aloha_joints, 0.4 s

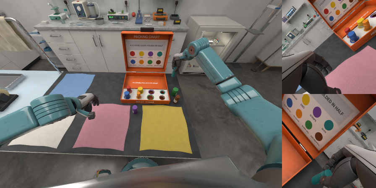R joints 62 35 -34 75 39 -74 18, 661 -319 116, 0 0 -100, 100 0 0, 15, tips 15 29 124, 21 58 125, 3 60 126. L joints 54 54 -60 141 32 -91 69, 416 188 103, 1 0 -100, -100 7 -1, 50, tips 15 -14 124, 21 -79 125, 4 -79 125. Torso joints 275. Base. Head -8 52. Camera 155 -10 523, 61 -9 -79, -14 -99 0
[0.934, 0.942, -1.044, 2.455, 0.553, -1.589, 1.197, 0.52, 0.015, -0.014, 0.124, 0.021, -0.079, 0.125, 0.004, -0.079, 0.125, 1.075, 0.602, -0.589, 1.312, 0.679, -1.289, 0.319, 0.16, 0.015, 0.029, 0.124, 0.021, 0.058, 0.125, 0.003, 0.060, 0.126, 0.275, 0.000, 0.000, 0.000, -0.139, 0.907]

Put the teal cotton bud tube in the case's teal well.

[0.929, 0.942, -1.047, 2.451, 0.547, -1.584, 1.196, 0.52, 0.015, -0.015, 0.124, 0.021, -0.079, 0.125, 0.004, -0.079, 0.125, 1.024, 0.669, -0.591, 1.570, 0.751, -1.388, 0.353, 0.01, 0.015, 0.042, 0.121, 0.020, 0.051, 0.123, 0.004, 0.056, 0.124, 0.277, 0.000, 0.000, 0.000, -0.139, 0.907]
